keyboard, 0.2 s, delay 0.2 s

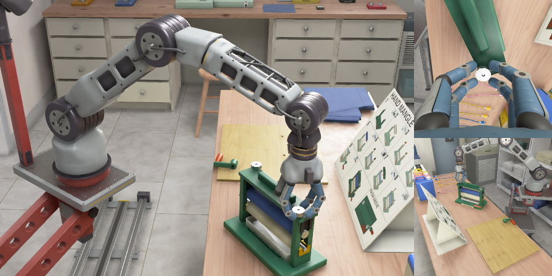R 209 748 1030, 0 100 0, 98 0 18, 20, tips 19 -18 147, 18 18 147, -18 18 147, -18 -18 147. Base. Camera 947, -1 47 88, 100 1 0

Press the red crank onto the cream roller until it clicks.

> r7 z3 thumb 0 -4 0 index 0 2 0 middle 0 2 0 ring 0 -2 0
